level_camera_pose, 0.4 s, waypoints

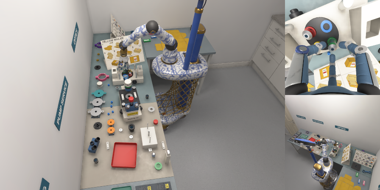R -174 1159 1378, -4 100 2, -76 -4 65, 38, tips 0 -27 146, 24 14 147, -23 13 146. Base. Camera 2093, 0 75 66, 100 0 0
R457790595496600502424496565038t500500500i500500500m500500500 B500500500

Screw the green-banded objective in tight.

R456790595496600501403497477038i501501499
